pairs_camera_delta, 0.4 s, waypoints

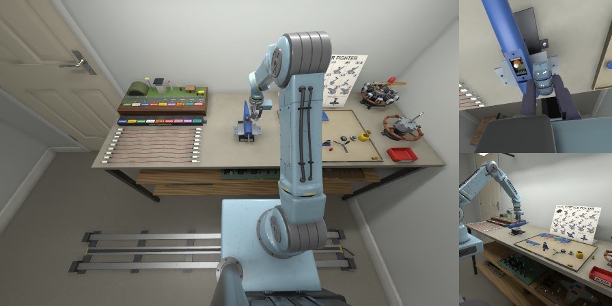R 127 -197 802, 1 53 85, 100 0 0, 25. Base. Camera 722, 0 -53 -85

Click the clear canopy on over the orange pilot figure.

position x=-40 y=-6 z=+16 rotation rx=+0.1 ry=-0.1 rz=+0.1 grip=-25
